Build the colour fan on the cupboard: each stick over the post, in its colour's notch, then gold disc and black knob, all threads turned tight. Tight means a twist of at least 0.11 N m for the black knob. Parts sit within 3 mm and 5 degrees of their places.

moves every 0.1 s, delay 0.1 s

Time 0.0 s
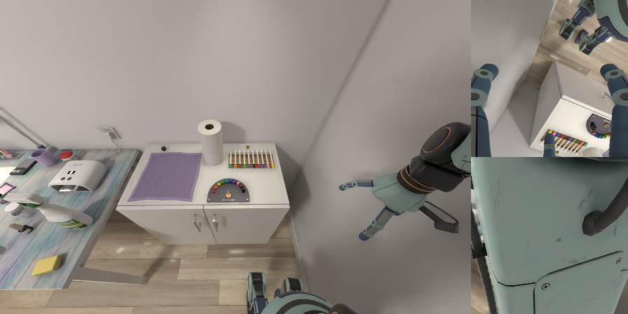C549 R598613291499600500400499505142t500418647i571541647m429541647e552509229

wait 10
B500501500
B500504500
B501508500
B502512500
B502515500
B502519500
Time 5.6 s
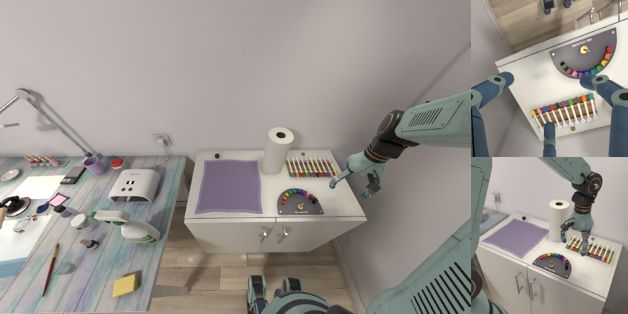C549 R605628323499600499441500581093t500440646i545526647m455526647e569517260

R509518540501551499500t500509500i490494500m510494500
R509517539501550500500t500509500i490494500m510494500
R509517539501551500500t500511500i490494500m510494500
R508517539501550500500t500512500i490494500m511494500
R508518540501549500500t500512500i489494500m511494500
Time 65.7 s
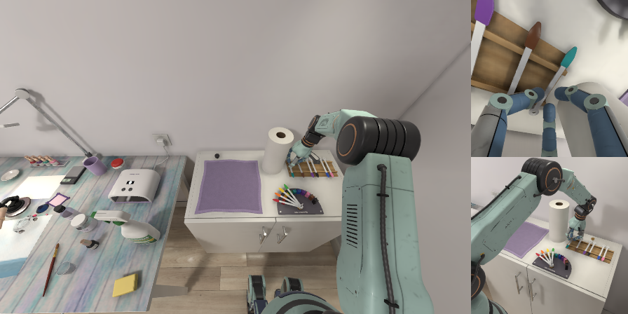C549 R577668376479598499402479499017t500483646i514508647m486508646e574559304

R497506500
R495512500
R496512500
R498508500
R499504500
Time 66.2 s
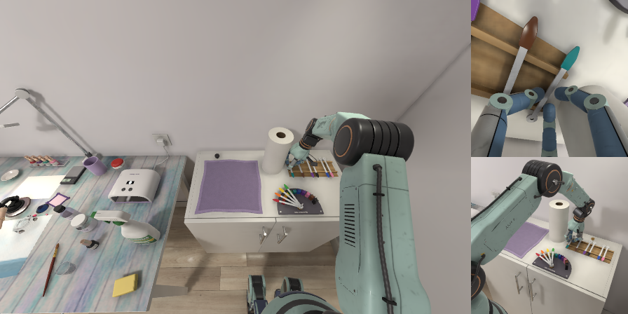C549 R576672376479598500402479498017t500483646i514508647m486508646e573561305

hold
R500501500
hold
Rt500500501
hold
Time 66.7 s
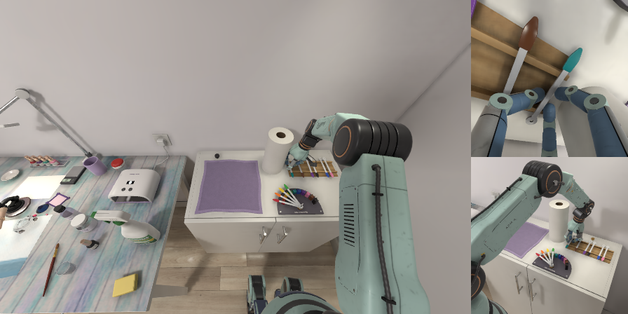C549 R576672376479598500402479498017t500484646i514508647m486508646e573562306

Rt500504501i495497500m504498500
Rt500505500
Rt500501500i495497500m504498500
Ri494496499m500500499
Ri494496499
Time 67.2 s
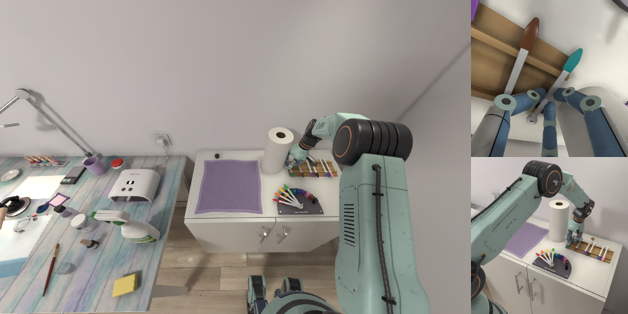C549 R576672376479598500402479498011t500486647i511507648m488507647e573561306

Ri494496499m499500500
Rt500503499i497497498m502498499
Ri497497497m503498499
R500498500
R501493500i498497498
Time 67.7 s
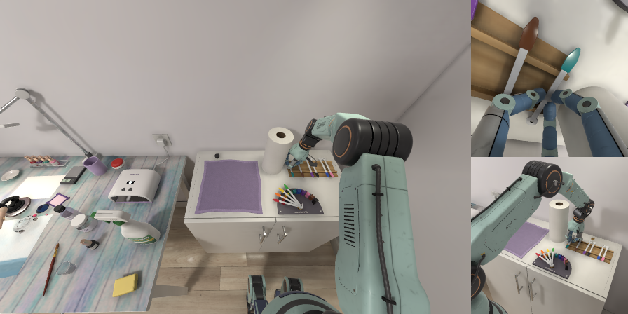C549 R576672376479598500402479498009t500485647i507506647m489507646e573561306

R504483498500506500500i499497499m501499500
R507471496500516499500
R507470486500529498500
R506480471499542497500
R505491463498549497500t500504498i499496499m500498499
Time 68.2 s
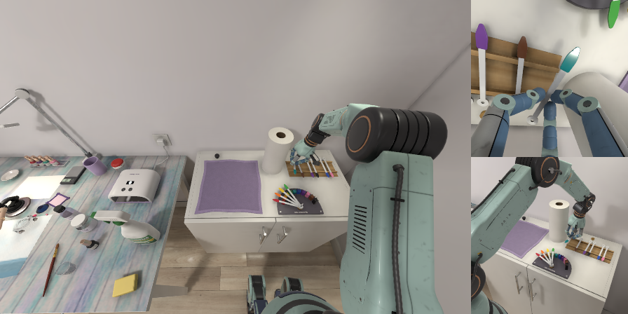C549 R579661371482598506407481531008t500485647i508506647m490507646e573551300

R504497462498552498500
R503500464497553498500
R502501466496552498500
R502501467496552499500
R502501467496553500500
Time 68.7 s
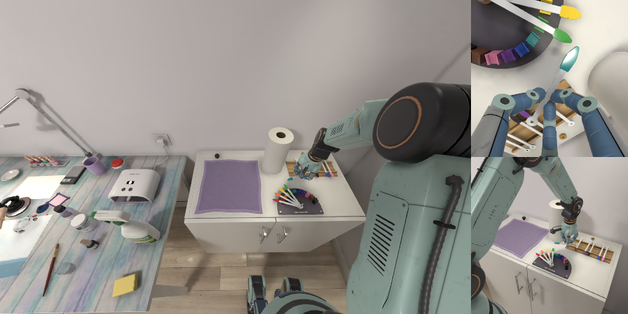C549 R581660351497599512473488596008t500485647i508505647m489506646e569535287

R502501467496553501500
R502501468496553501500
R503501466496553502500
R503501464497553503500
R503501460497552503500
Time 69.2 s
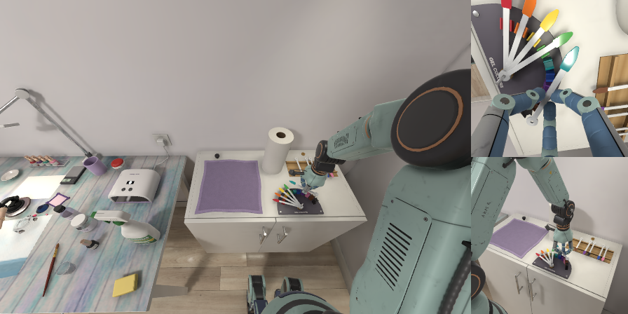C549 R583660333503600504566495575008t500485647i508505647m489506646e567528279

R503501458498549503500
R503501463499538503500
R502501473499522502500
R501501484499511501500
R500500494
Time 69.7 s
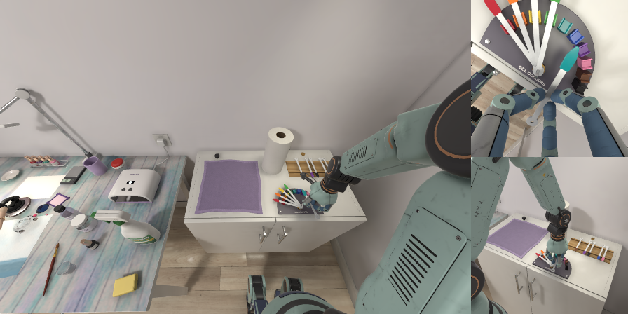C549 R584660314500600500599500517008t500485647i508505647m489506646e568523272

hold
hold
R496501508500501500500
R491501517500503500500
R487501524
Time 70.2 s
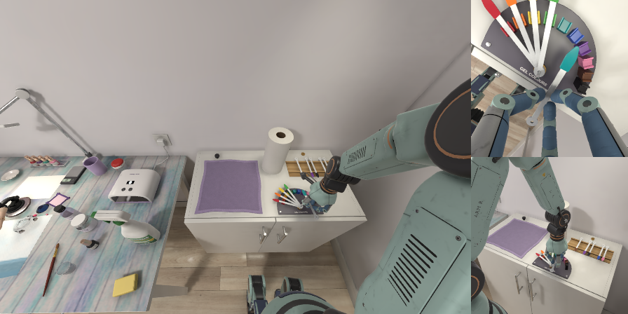C549 R583661316500600500599500514008t500485647i508505647m489506646e568523272

R485500528500501500500
R486500526
R489500522
R492502514
R495503508
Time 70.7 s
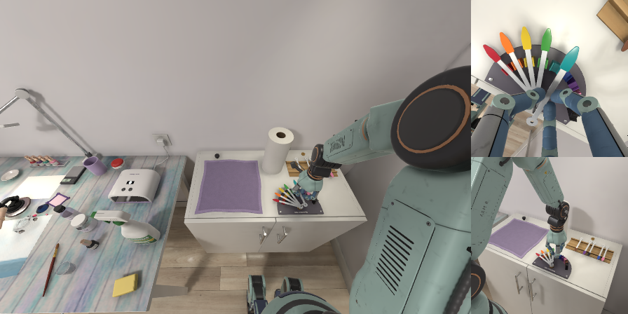C549 R576661329500600500599500512008t500485647i508505647m489506646e566527278

R498504504
R500503502
R500502501
R500502500
hold
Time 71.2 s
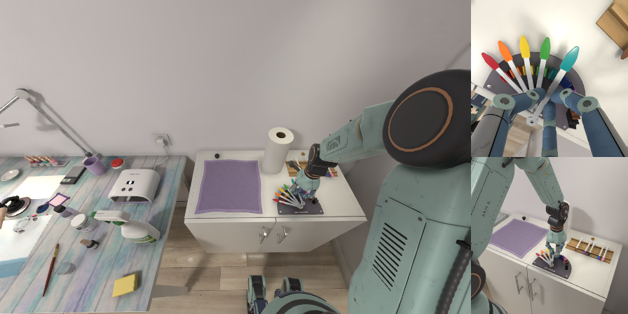C549 R575663330500600500599500512008t500485647i508505647m489506646e565529280

R499501499
R500501499
R501501499
R501502500
hold
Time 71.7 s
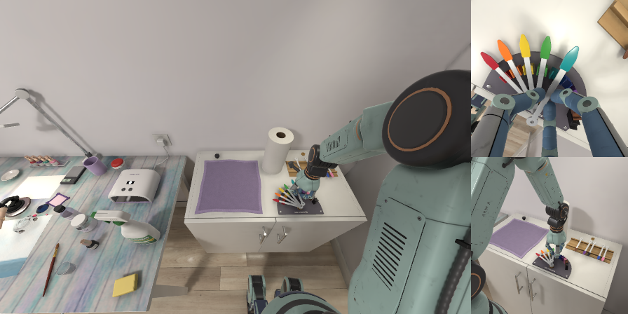C549 R575663330500600500599500512008t500485647i508505647m489506646e565529280

R500502501
hold
R500501500
hold
hold
R500504500
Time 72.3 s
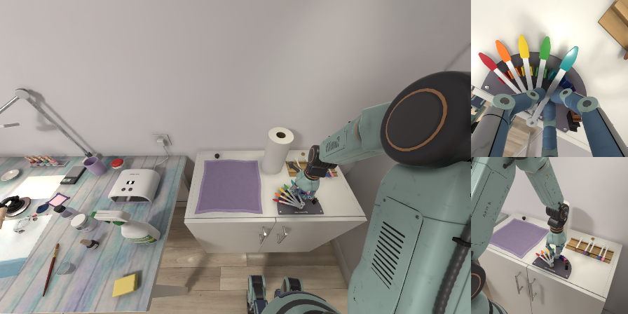C549 R575664330500600500599500512008t500485647i508505647m489506646e566529281

R500507500
R500507500
R500506500
hold
hold
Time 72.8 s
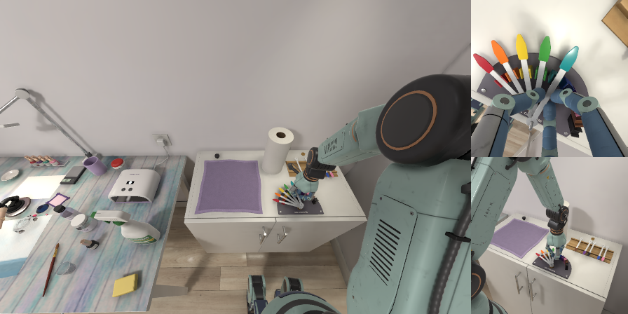C549 R575667330500600500599500512008t500485647i508505647m489506646e566531283

hold
Rt500502499i499498499m500499500
Rt500500501i499500500m501500500
Rt500498500i502501500m498501500
Rt500497500i503502500m497502500
Rt500497499
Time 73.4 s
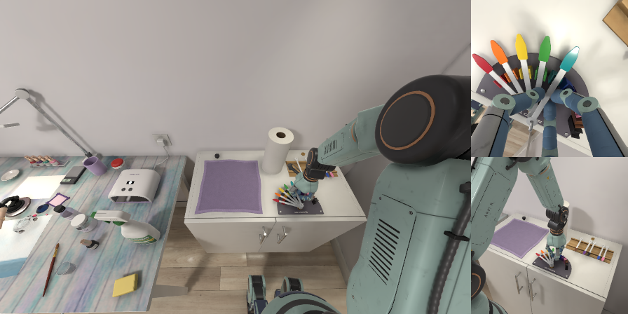C549 R575667330500600500599500512010t500484648i508506647m489507646e566531283

Rt500499500i504502500m499500500
Rt500501500i505502500
Ri506502500
R500496501i506502501
R500489501i506502501
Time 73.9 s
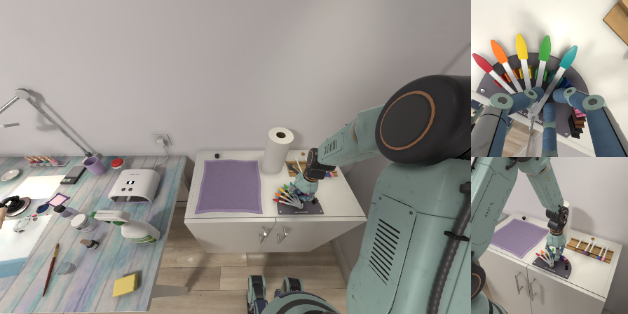C549 R575667330500600500599500512015t500483647i512508646m487508646e566531283

R506483506
R516482514500501500500i501500500m499500500
R526487524500502500500i498499500
R535496533500502500500m499501501
R540501538500502500500
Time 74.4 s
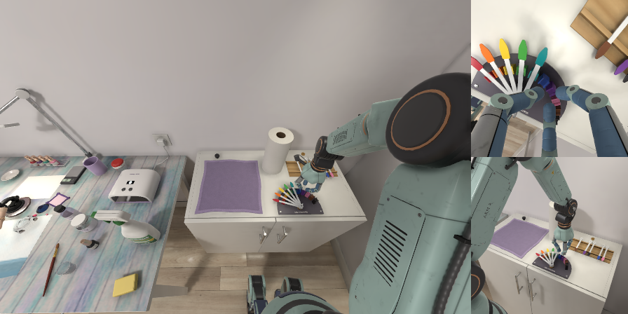C549 R583660338500600500599500510018t500483647i516509647m487508646e568530282

R542502538500503500500
R542501538500503499500t500501499
R541502537500503499500
R541502538501503499500
R540503538501503500500
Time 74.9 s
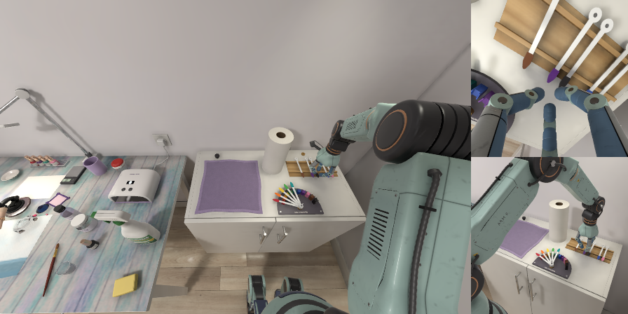C549 R606661359500600499600500505017t500484646i515508647m486509647e579544293

R537507535501503500500
R530514528
R522515520501501499500
R513513513
R507508507
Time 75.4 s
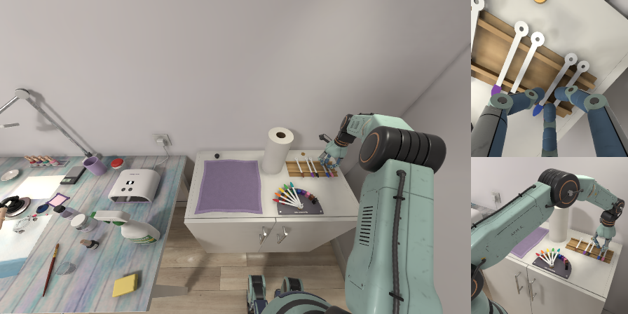C549 R622666374500600499600500501017t500484646i515508647m486509647e589565302

hold
hold
R500500500
hold
R500504500
R499509500
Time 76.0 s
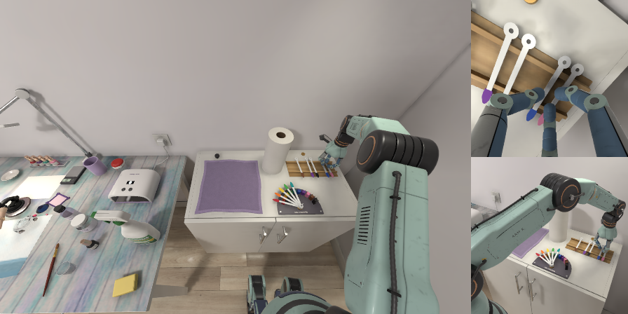C549 R624668376500600500600500501017t500484646i515508647m486509647e590568304

R498512500500499500500
R499511500
R500507500
hold
hold
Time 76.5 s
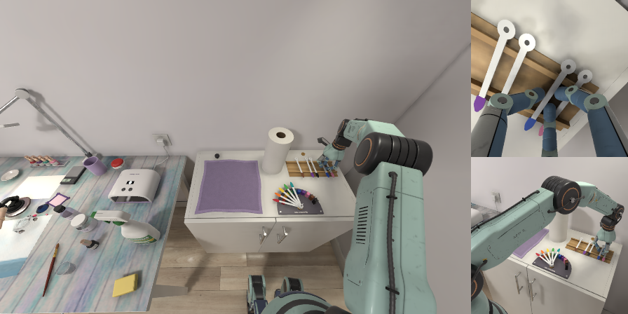C549 R623673375500600500600500502017t500484646i515508647m486509647e590571304

hold
Rt500504501i495497500m505497500
Rt500504500
Rt500505500i495497500m505497500
Rt500500499i500500499m505496499
Rm506496499
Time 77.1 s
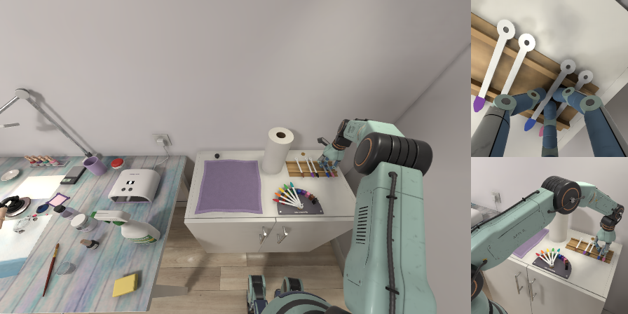C549 R623673376500600500600500502010t500486647i511507648m490507648e590571305

Rm506495499
Rt500505498i496497498m502498498
Rm501498498
R500497500t500505499i496497499m500498498
R500492500i498498500
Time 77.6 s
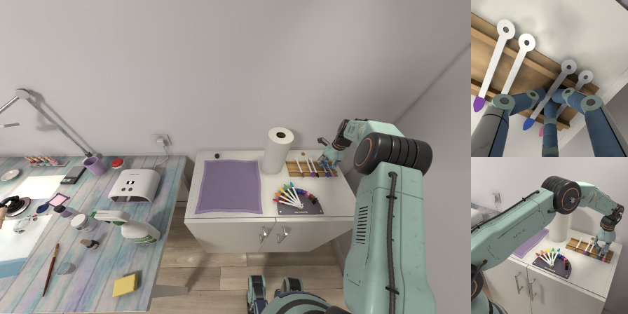C549 R623673375500600500600500502008t500485647i509506646m492506647e590571305

R499482499500495500500
R497471498500485500500
R490470491499472500500
R478479481499458500500
R471491476500450500500
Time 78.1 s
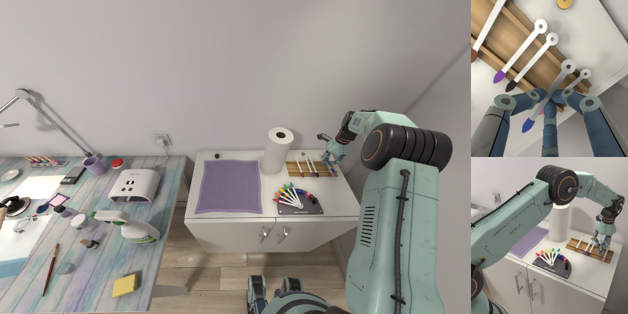C549 R620661373500600500594500534008t500485647i509507647m492506647e588562301

R471497476500448500500i499497499m501496499
R472500476499447500500
R473501478499446500500
R474501479499446500500
R475501479499448500500
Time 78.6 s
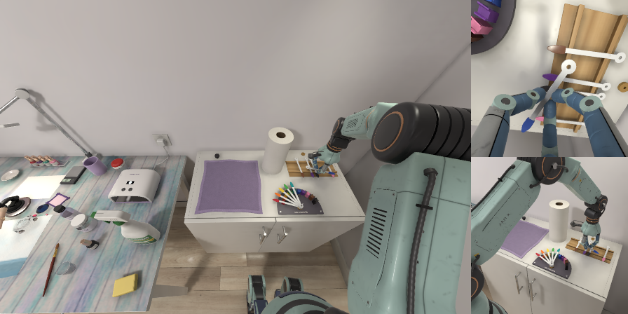C549 R604660359500600500523499597008t500485647i509506647m492505647e580546294

R474501479499448500500
R474501478500447500500
R473501477500448500500
R471501475499446500500
R469501475499449499500
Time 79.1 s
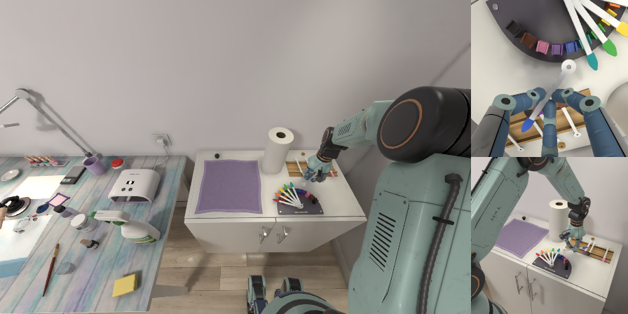C549 R590660347500600501430499572008t500485647i510506647m492505647e573536288

R468501474500453500500
R470501476500463500500
R479500482499479500500
R488500489499490500500
hold
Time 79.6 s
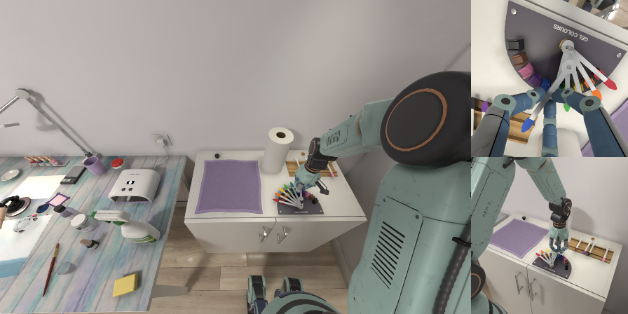C549 R576660335500600500401500514008t500485647i510506647m492505647e566529281

hold
hold
hold
R502500495500497500500
R503499489500495500500
R503500490
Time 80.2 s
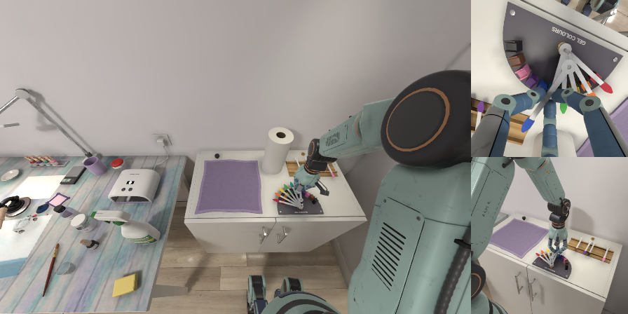C549 R575660333500600500401500511008t500485647i510506647m492505647e565529280

R502503495500499500500
R501504498
R500504499
R500503500
R500502500
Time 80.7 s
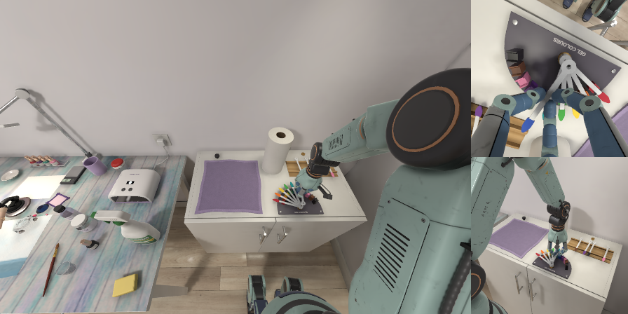C549 R576662330500600500400500508008t500485647i510506647m492505647e566528280

hold
R499501500
R499501500
R500501499
R501501500
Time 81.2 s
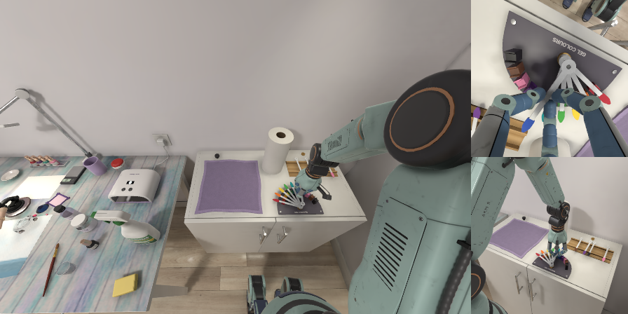C549 R576662330500600500400500508008t500485647i510506647m492505647e566529280

R501501500
R500502500
R500502500
hold
hold
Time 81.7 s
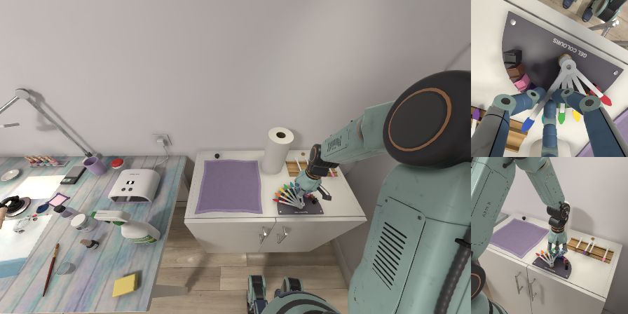C549 R576663330500600500400500508008t500485647i510506647m492505647e566529281

R500504500
R500508500
R500508500
R500506500
hold
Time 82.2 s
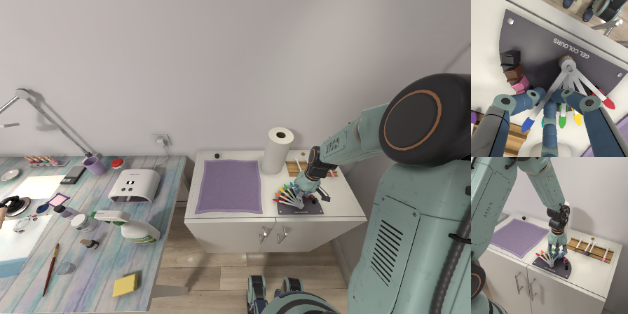C549 R576666330500600500400500508008t500485647i510506647m492505647e566530282

hold
hold
Rt500502499i499498499m501499499
Rt500499500i499500500m501500500
Rt500498500i502501500m498501500
Rt500496500i504502500m496502500
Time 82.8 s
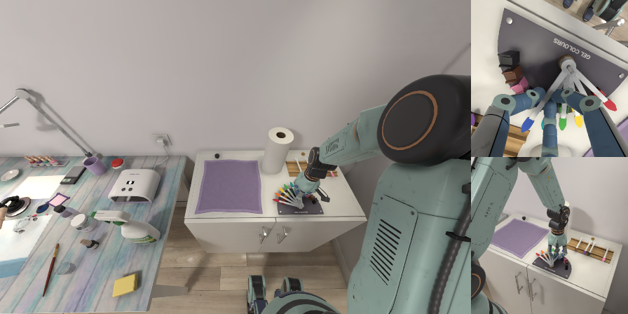C549 R576666330500600500400500508008t500484648i509506647m492506647e566531283

Ri504502500m496502500
Rt500499500m495503500
Rt500501499i502501500m496501500
Rt500502499i501500500
R500496501m499500500
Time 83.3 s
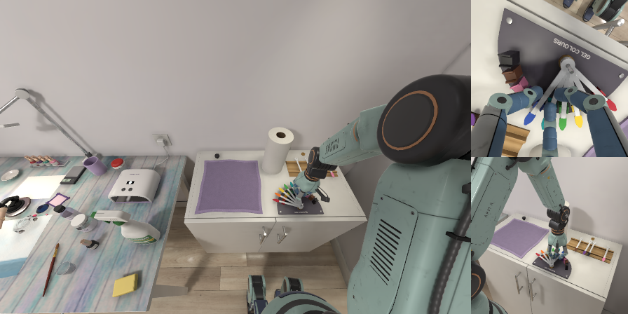C549 R576666330500600500400500508017t500481647i513509647m487509647e566531283

R500487501
R504483508500509500500t500501500
R512485519500525500500
R518491527500539500500
R518497528500547501500
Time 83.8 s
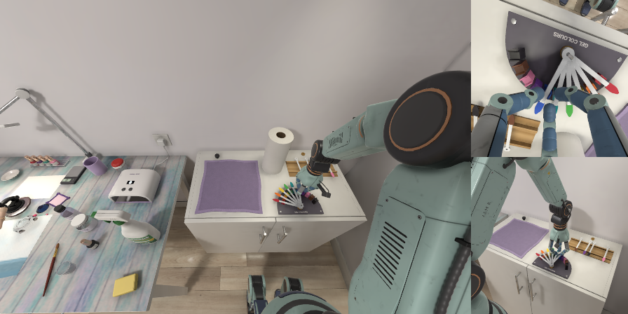C549 R579660335500600500403500525017t500483647i514508647m486508647e567529281

R516500526500551501500
R514501522500551500500
R514501521501551499500
R514501521501552500500
R513502520501552500500
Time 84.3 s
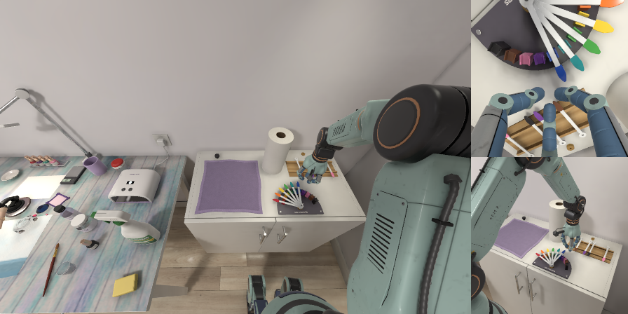C549 R587660348500600500463500593017t500483647i514508647m486508647e571536288

R513502520500553500500
R513501521501553500500
R512501521501552500500
R513501522501552500500
R514501524501552500500
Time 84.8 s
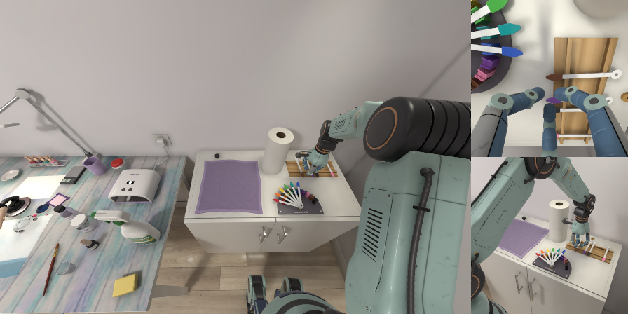C549 R594661360500600500557500582017t500483647i514508647m486508647e574544294

R515505524501550500500
R516512526501550500500
R514516523500539500500
R510515517500520500500
R506509509501506500500
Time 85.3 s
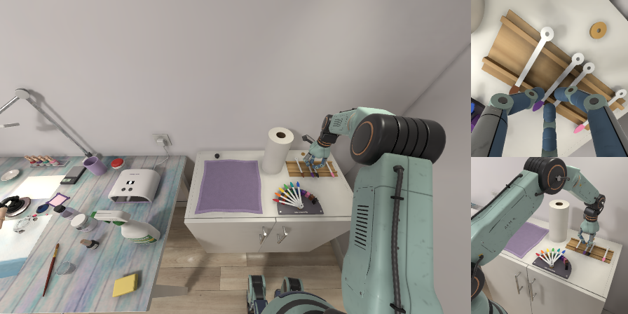C549 R602665373500600499600500507017t500483647i514508647m486508647e579557302

R502504504
hold
hold
hold
R501506499
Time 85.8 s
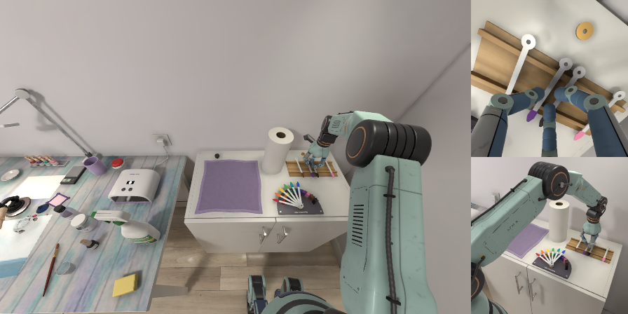C549 R604668376500600500600500501017t500483647i514508647m486508647e580561304

R501512499500501500500
R501512500
R500508501
R500504500
hold
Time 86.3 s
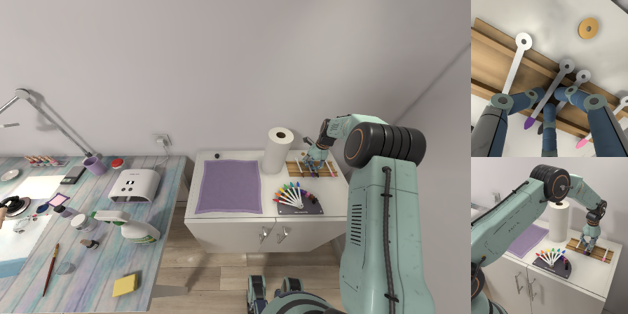C549 R604672375500600500600500501017t500483647i514508647m486508647e581564305

hold
hold
Rt500505500i496497500m505497500
hold
Rt500506500i495497500m505497500
Rt500500499i495497499m500499499
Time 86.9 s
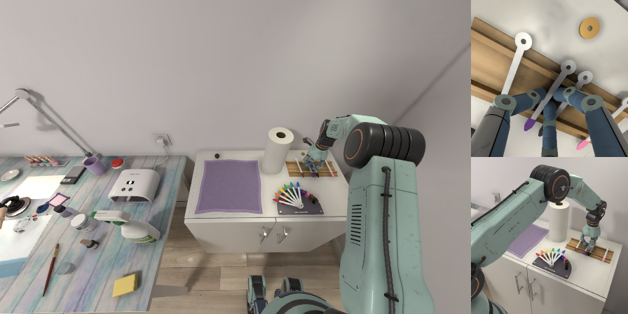C549 R604673375500600500600500501011t500486648i512507647m489507647e581564305

Ri494496499
Ri494496499
Rt500506498i498498498m504497498
Ri499498498
R500498500t500505499i500498499
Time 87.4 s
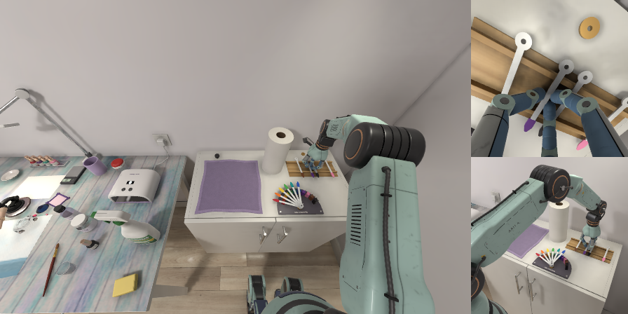C549 R604673375500600500600500501008t500485647i507506647m489506646e581564305

R500494500i498497498
R500485500500496500500
R500475499500488500500
R496473493500476500500
R490476484500462500500
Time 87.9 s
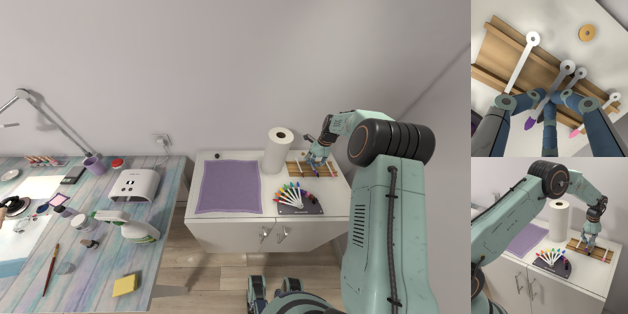C549 R604665375500600500599500513007t500486648i507506646m491506646e580560303

R487485477500454500500
R486494475499452499500
R486500476499451499500
R486501477499452500500
R486501478499452500500i499498499
